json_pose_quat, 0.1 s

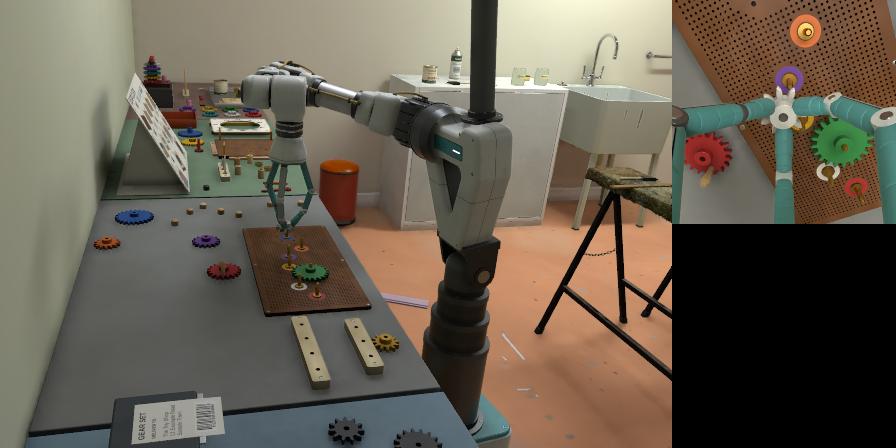R 409 -151 101, 0 -1 -100, -48 88 0, 17, tips 0 -15 199, 13 7 199, -14 8 199. Base. Camera 795 1099 625, -35 -86 -37, -93 35 6
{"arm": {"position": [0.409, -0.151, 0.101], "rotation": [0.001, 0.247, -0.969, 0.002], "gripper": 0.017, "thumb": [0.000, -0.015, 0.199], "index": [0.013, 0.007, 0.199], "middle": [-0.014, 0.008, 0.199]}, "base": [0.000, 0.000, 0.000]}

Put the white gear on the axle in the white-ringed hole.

{"arm": {"position": [0.415, -0.079, 0.100], "rotation": [0.002, 0.213, -0.977, 0.002], "gripper": 0.003, "thumb": [0.000, -0.007, 0.196], "index": [0.003, 0.001, 0.195], "middle": [-0.004, 0.003, 0.196]}}
